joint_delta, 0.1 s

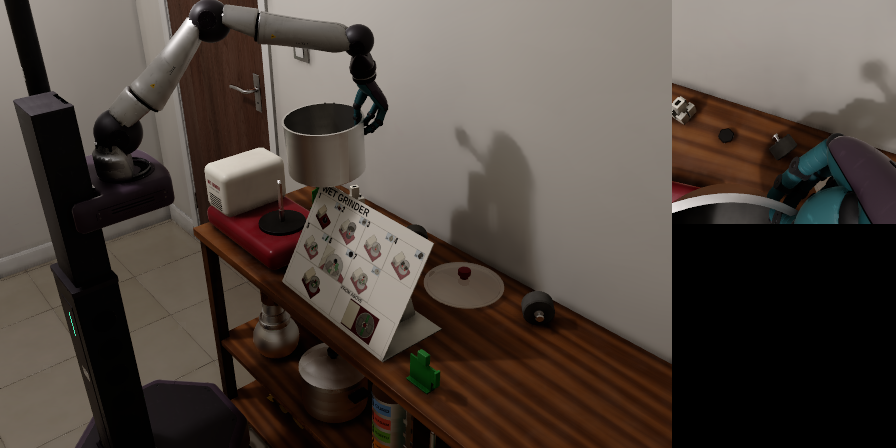R joints 22 46 -21 55 27 72 -23, 596 -275 406, -36 25 -90, 88 -24 -41, 1, tips 16 45 122, 23 60 127, 4 62 127, -13 57 122, -27 52 109. Torso joints 835. Base. Camera -456 -1547 1054, 53 69 -50, 79 -62 -3

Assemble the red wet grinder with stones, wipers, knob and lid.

R433452477592473479581499t505530482i496474488m500484493r501492497 B500500500
